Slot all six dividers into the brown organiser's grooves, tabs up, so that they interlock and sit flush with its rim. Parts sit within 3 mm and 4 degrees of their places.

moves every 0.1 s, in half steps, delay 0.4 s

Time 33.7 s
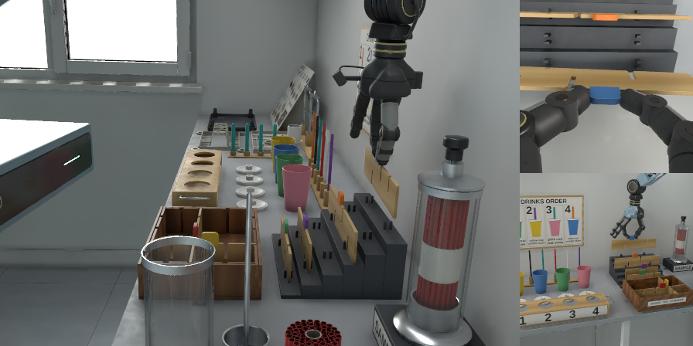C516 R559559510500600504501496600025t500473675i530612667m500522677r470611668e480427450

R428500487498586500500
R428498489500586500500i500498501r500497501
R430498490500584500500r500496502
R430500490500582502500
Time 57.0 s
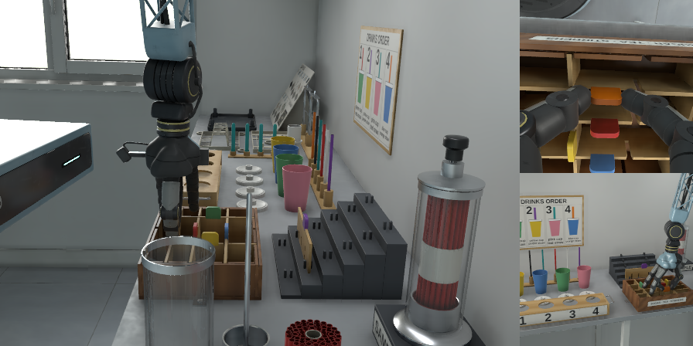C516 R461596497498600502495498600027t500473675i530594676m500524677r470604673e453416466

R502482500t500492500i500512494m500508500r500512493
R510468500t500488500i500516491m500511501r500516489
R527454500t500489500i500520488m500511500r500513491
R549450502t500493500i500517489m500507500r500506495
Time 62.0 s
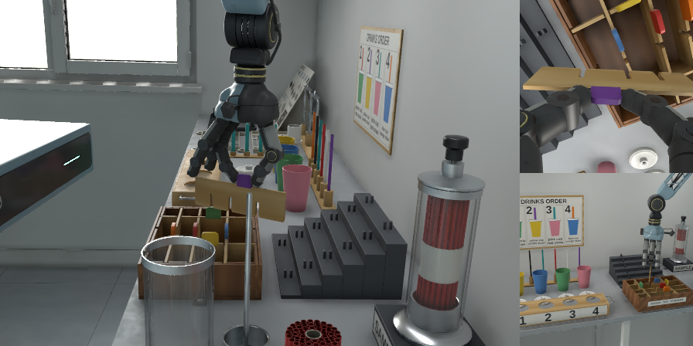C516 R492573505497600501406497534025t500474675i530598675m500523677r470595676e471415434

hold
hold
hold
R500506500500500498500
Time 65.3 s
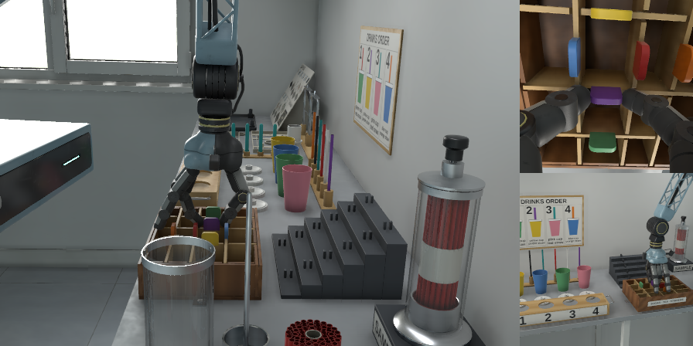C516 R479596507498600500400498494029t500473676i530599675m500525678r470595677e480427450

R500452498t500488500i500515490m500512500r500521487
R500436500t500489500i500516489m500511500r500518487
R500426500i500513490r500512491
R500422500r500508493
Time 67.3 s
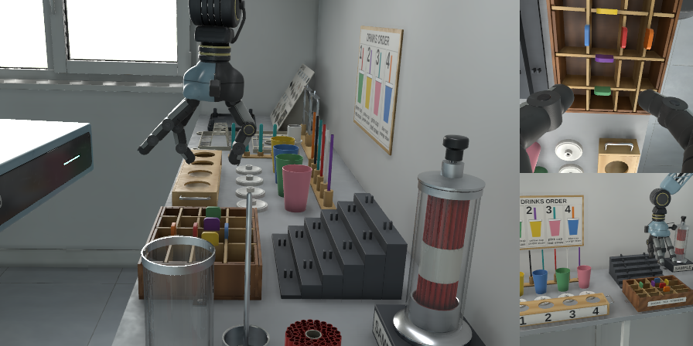C516 R479564507498600500400498494063t500455676i530625657m500542678r470624658e464410430

hold
hold
hold
hold
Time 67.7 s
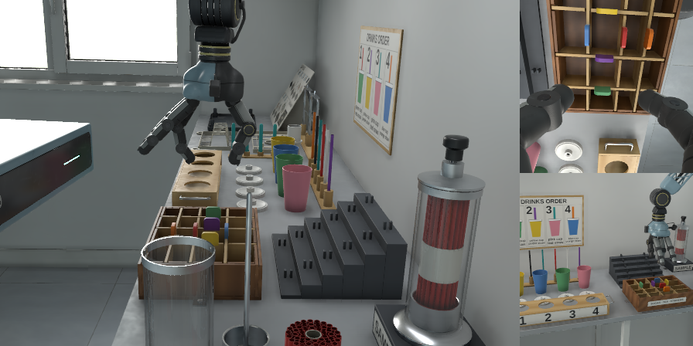C516 R479564507498600500400498494063t500455676i530625657m500542678r470625657e464410430

hold
hold
hold
hold
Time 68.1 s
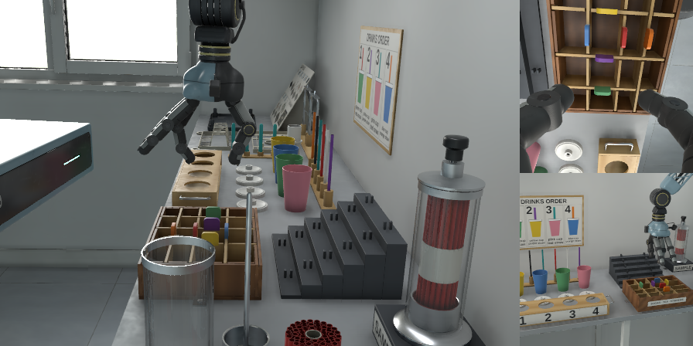C516 R479564507498600500400498494063t500455676i530625657m500542678r470625657e464410430

done
